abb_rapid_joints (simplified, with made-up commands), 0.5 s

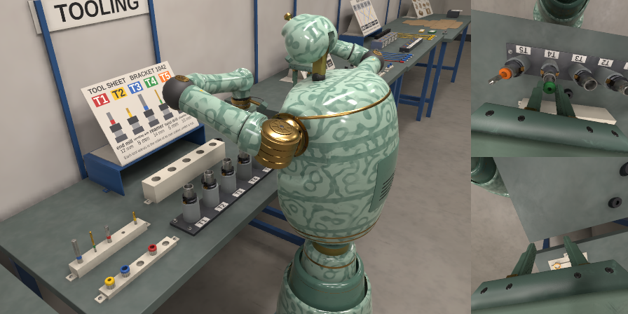R joints 115 89 -85 113 -134 139 -114, 371 -459 1068, 1 1 -100, 100 -4 1, 54. L joints 116 9 -99 108 133 -94 120, 375 -25 1001, 0 -1 -100, 8 100 -1, 24. Torso joints 289. Base. Camera -358 976 1602, 53 -69 -48, -80 -59 -4
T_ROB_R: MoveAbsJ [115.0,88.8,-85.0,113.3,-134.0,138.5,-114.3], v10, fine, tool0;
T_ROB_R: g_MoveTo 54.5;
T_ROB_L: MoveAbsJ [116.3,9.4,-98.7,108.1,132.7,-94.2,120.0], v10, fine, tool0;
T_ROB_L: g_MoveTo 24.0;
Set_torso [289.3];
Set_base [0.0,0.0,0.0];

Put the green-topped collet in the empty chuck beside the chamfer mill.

T_ROB_L: MoveAbsJ [112.5,8.8,-101.1,108.6,127.1,-91.6,120.1], v80, fine, tool0;
T_ROB_L: g_MoveTo 0.0;
